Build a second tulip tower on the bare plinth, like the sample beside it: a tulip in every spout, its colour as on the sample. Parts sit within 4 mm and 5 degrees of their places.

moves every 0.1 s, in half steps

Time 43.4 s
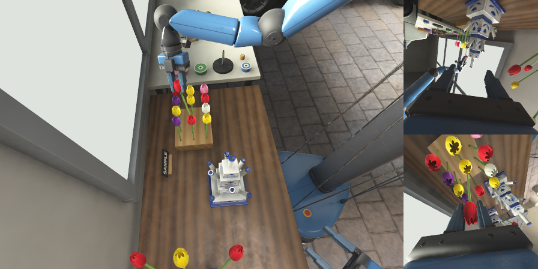C561 R466640375504591459594483471030e544594386 L563657252437515576423503436068e641620270

R457410517491522476500
R456408513491524478500
R455408505492524479500
R455408494492524484500
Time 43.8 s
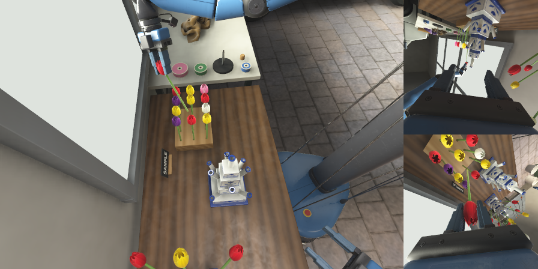C561 R456620377511587451583465457030e530574390 L563657252437515576423503436068e641620270

R460420479493520494500
R468438463494516502500
R482464449497512508500
R494488440498508511500
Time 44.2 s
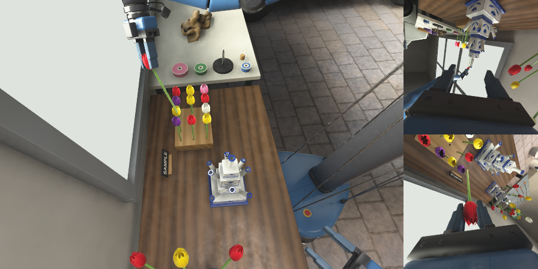C561 R450609368504585447579465449030e526568388 L563657252437515576423503436068e641620270

R509518430497504510500
R522540425496502506500
R533560429495502498500
R538572438495502491500
